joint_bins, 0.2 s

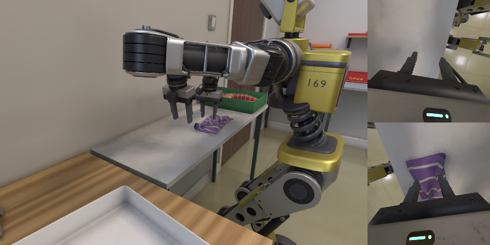R joints 71 27 -83 112 -107 96 -18, 363 -63 70, 1 -2 -100, 98 19 0, 47. L joints 105 65 -109 132 -82 72 -26, 322 190 139, -1 -20 -98, -100 1 1, 56. Torso joints 336. Base. Camera -150 805 413, 57 -75 -35, -79 -61 1

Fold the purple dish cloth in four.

128 145 134 132 134 123 116 109 125 114 130 125 125 124 138 120 128 128 128 128
